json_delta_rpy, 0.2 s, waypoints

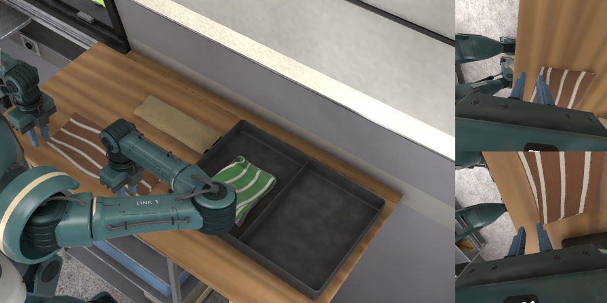R 304 -148 52, -5 0 -100, 100 -4 -5, 23. L 297 156 50, -5 0 -100, 100 -4 -5, 23. Base. Camera -247 -869 1290, 50 38 -78, 60 -80 0

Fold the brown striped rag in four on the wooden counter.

{"right": {"position": {"x": 0.1, "y": 4.6, "z": 14.2}, "rotation": {"roll": -0.2, "pitch": -0.1, "yaw": -5.1}}, "left": {"position": {"x": 1.7, "y": 1.3, "z": 13.9}, "rotation": {"roll": -0.1, "pitch": -0.1, "yaw": -4.6}, "grip": 0.22}, "base": {"forward": -0.1, "left": 0.0, "turn_left": 0.0}}
